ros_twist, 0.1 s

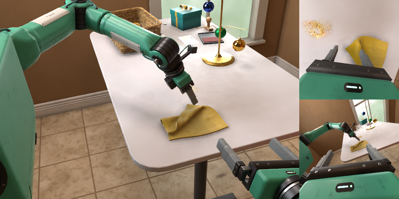R 564 -159 973, 3 100 -7, 97 -4 -26, 110. L 628 297 802, 41 5 -91, 11 -99 0, 71. Camera 282 -520 1373, 20 81 -55, 96 -28 -7

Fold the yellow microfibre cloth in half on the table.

right_twist: {linear: {x: 0.000, y: 0.000, z: 0.000}, angular: {x: 0.00, y: 0.00, z: 0.00}}
right_gripper: {position: 0.110}
left_twist: {linear: {x: 0.020, y: -0.013, z: -0.062}, angular: {x: -0.02, y: -0.12, z: 0.17}}
left_gripper: {position: 0.039}
